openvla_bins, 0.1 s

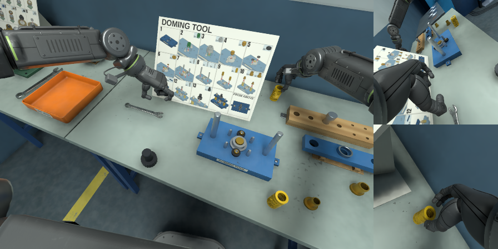R 375 -157 703, 0 60 80, 0 -80 60, 41, tips 13 12 105, 20 66 105, 5 66 105, -8 34 55, -18 33 50. L -92 -78 574, 0 59 80, -100 -8 6, 26, tips 13 -12 90, 13 -66 91, 5 -37 62, -8 -33 55, -18 -33 50. Base. Head 9 53. Camera 548, 0 -60 -80

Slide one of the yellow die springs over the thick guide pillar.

128 129 129 128 128 128 104 128 129 128 128 126 128 128 126 128 128 128 128 128 128 128 128 128 128 128 128 128 82 128 128 128 128 128 128 128 128 128 128 128 128 128 128 128 128 128 128 128 128
